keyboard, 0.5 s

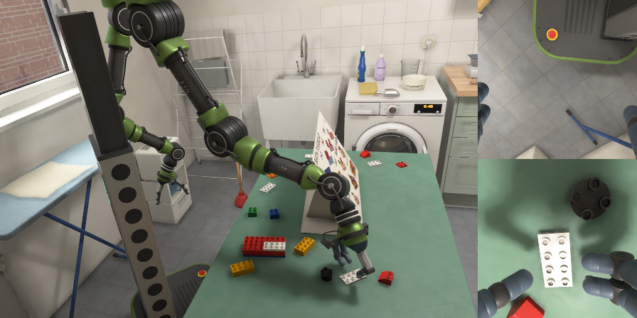R 227 722 721, 3 100 -6, -36 7 93, 42, tips 0 -30 129, 12 29 131, -12 29 130. L -428 905 1485, 4 100 1, -89 4 -46, 126, tips 0 75 145, 12 -74 147, -12 -74 147. Base. Camera 1627, -5 44 89, 99 11 0

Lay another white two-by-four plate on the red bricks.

R> f14 s1 x1
